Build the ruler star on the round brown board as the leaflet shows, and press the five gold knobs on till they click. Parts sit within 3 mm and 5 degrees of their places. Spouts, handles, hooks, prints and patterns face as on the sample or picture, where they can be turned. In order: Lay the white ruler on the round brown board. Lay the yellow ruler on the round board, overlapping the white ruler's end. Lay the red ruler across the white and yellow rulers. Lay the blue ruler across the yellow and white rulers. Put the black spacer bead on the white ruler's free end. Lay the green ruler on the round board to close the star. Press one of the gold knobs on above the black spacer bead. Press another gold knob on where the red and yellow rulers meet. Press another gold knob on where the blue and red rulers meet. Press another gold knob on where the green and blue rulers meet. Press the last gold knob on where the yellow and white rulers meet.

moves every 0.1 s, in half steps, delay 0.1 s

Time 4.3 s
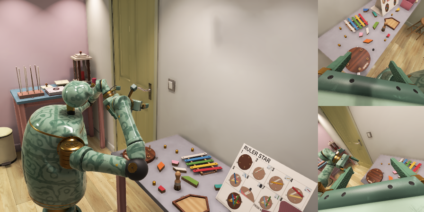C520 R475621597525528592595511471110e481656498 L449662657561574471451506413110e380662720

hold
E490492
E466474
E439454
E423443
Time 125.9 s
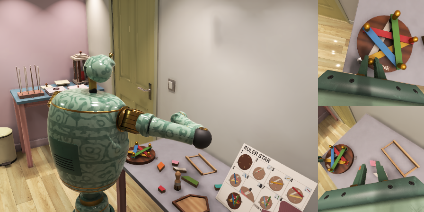C520 R532691638503581559600500495028e549640537 L452726673534591522555500416016e362678677

L502526501
L502524501e498514487
L502520501
L503520502
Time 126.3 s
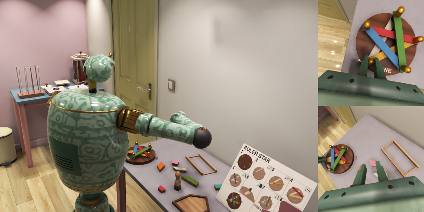C520 R532691638503581559600500495028e549640537 L452730674535591523555500416016e362679675

hold
hold
hold
L500508500
L500504500
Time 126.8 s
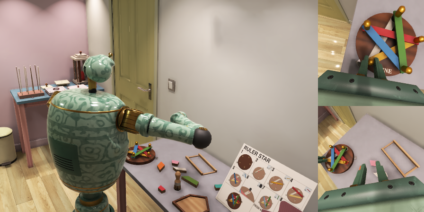C520 R532691638503581559600500495028e549640537 L452730674535591523555500417016e363680675

L501500498
L499496497
hold
hold
hold
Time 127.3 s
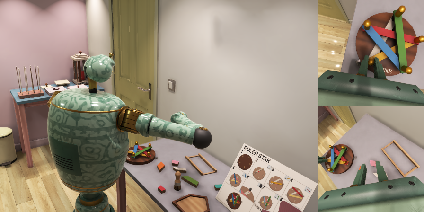C520 R532691638503581559600501495028e549640537 L452730674534591523555500417016e363680675

L499496497500500500511
hold
hold
hold
L499492502
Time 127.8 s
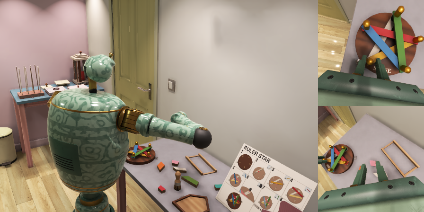C520 R532691638503581559600500495028e549640536 L453730673534591523555500416027e363680675

L499480502
L497458498
L493434496
L486414492
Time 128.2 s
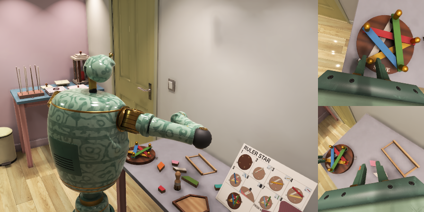C520 R532691638502581559600500495028e549640536 L452726673534591523555500417027e363678676

L476404485
L469408481
L469420481
L474440484
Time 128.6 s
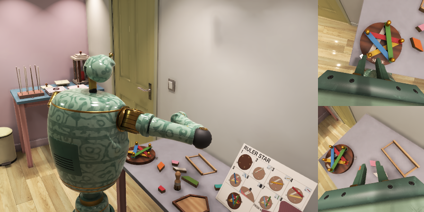C520 R532691638502581559600501495028e549640537 L448707671535591523555500417027e362670682

L483460490
L490480494
L497492498
hold
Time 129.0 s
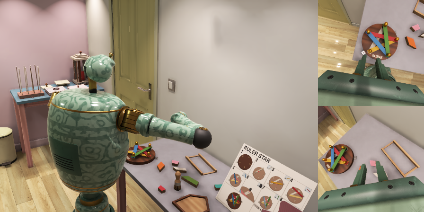C520 R532691638502581559600501495028e549640537 L444698668534591523555500417027e361664685

hold
hold
hold
hold
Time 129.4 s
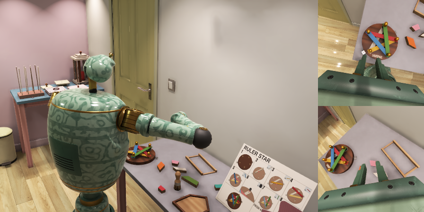C520 R532691638502581559600500495028e549640537 L444697668534591522555500417027e361664685

hold
hold
hold
hold
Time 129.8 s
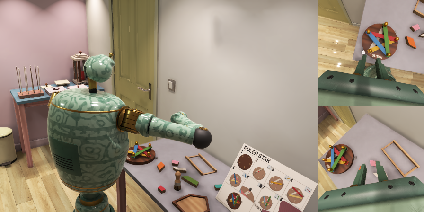C520 R532691638503581559600500495028e549640537 L444697668534591522555500417027e361664685

done
